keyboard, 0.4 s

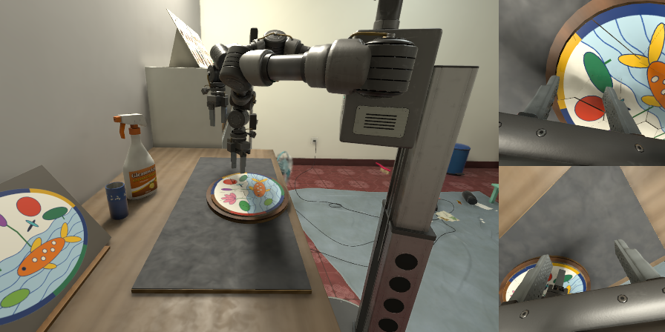R -138 215 1178, 0 100 0, 41 0 91, 84. L -38 376 1009, 0 100 0, 55 0 -83, 59. Camera 449, 1 34 94, 100 -2 0

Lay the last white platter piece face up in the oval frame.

L> a7 r39 s98 q24
